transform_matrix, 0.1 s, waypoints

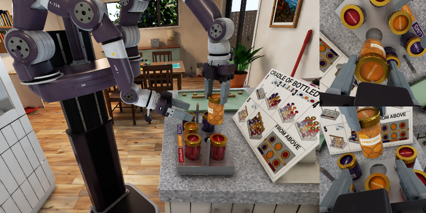R 432 149 179, 69 61 -39, 67 -74 0, 80. L 511 212 232, 1 0 -100, -98 19 -1, 55. Base. Camera 760 -334 480, -63 65 -43, 73 68 -6
right matrix: 0.288 0.667 0.687 0.432 0.260 -0.745 0.614 0.149 0.921 0.001 -0.388 0.179; gripper: 0.080
left matrix: -0.190 -0.982 0.010 0.511 -0.982 0.190 0.005 0.212 -0.007 -0.009 -1.000 0.232; gripper: 0.055
base: 0.000 0.000 0.000

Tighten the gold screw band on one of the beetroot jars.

right matrix: 0.283 0.663 0.693 0.399 0.263 -0.748 0.609 0.118 0.923 0.010 -0.386 0.177
left matrix: 0.426 -0.905 0.010 0.512 -0.905 -0.426 0.008 0.212 -0.003 -0.012 -1.000 0.178; gripper: 0.045
